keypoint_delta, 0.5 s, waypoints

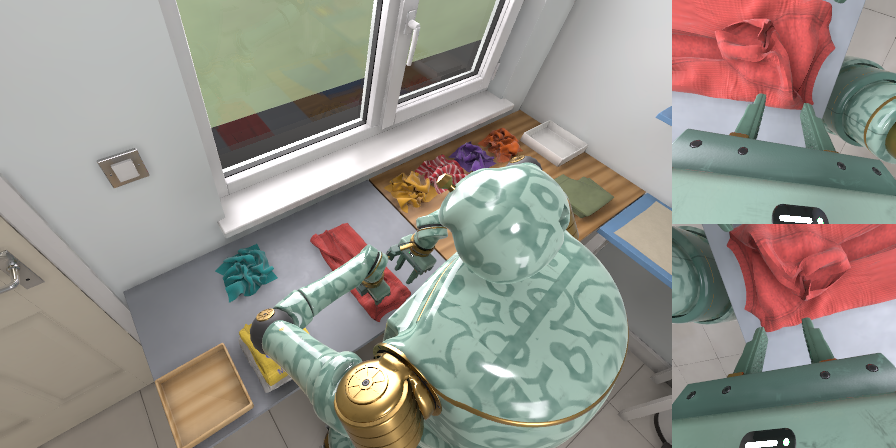R 257 963 561, -18 98 -11, -55 0 84, 45. L 155 966 491, 16 98 10, 55 0 -83, 45. Base. Camera 1049, 4 79 61, 100 -5 0

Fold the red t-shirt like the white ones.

R495501496501499500501499500 L496504494503499500503499500 B500500500
